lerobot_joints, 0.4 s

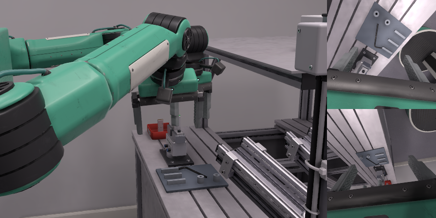R joints 98 70 -82 120 -71 79 -32, 492 -270 233, 12 40 -91, -99 14 -7, 110. L joints 94 10 -86 80 93 -95 2, 615 -43 177, 1 0 -100, -93 -38 -1, 97. Torso joints 550. Base. Camera 289 -1053 473, 23 94 -25, 97 -24 -1
{"right_j1.pos": 97.9, "right_j2.pos": 70.5, "right_j3.pos": -81.9, "right_j4.pos": 120.3, "right_j5.pos": -70.6, "right_j6.pos": 79.0, "right_j7.pos": -31.7, "right_grip.pos": 100, "left_j1.pos": 94.3, "left_j2.pos": 10.0, "left_j3.pos": -86.0, "left_j4.pos": 80.1, "left_j5.pos": 92.7, "left_j6.pos": -95.0, "left_j7.pos": 2.5, "left_grip.pos": 88, "t1.pos": 549.7, "forward.pos": 0.0, "left.pos": 0.0, "turn_left.pos": 0.0}

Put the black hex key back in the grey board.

{"right_j1.pos": 97.9, "right_j2.pos": 70.5, "right_j3.pos": -81.8, "right_j4.pos": 120.2, "right_j5.pos": -70.5, "right_j6.pos": 79.0, "right_j7.pos": -31.7, "right_grip.pos": 100, "left_j1.pos": 95.6, "left_j2.pos": 10.5, "left_j3.pos": -84.6, "left_j4.pos": 82.6, "left_j5.pos": 94.0, "left_j6.pos": -96.8, "left_j7.pos": 4.7, "left_grip.pos": 100, "t1.pos": 549.5, "forward.pos": 0.0, "left.pos": 0.0, "turn_left.pos": 0.0}
